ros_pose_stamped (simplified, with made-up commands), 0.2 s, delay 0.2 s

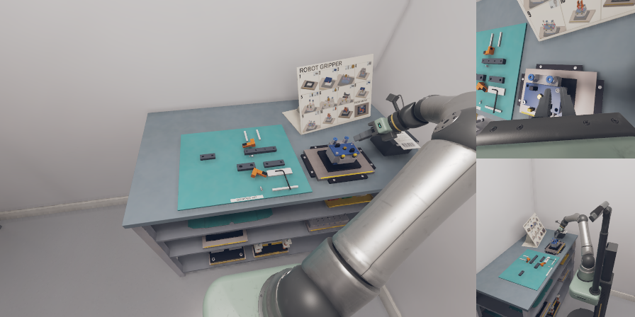R 507 -411 126, 40 38 -84, 20 -93 -32, 16. Base. Head -9 49. Camera 10 138 660, 65 -10 -75, -15 -99 0
pose: {position: {x: 0.5072, y: -0.4114, z: 0.1262}, orientation: {x: -0.956, y: -0.065, z: -0.221, w: 0.181}}
gripper: {position: 0.0157}
base: {forward: 0.0000, left: 0.0000, turn_left: 0.000}
head: {pan: -0.152, tilt: 0.850}

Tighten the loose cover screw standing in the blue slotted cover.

pose: {position: {x: 0.5084, y: -0.4096, z: 0.1291}, orientation: {x: -0.913, y: -0.350, z: -0.192, w: 0.080}}
base: {forward: 0.0000, left: 0.0001, turn_left: 0.000}
head: {pan: -0.154, tilt: 0.849}
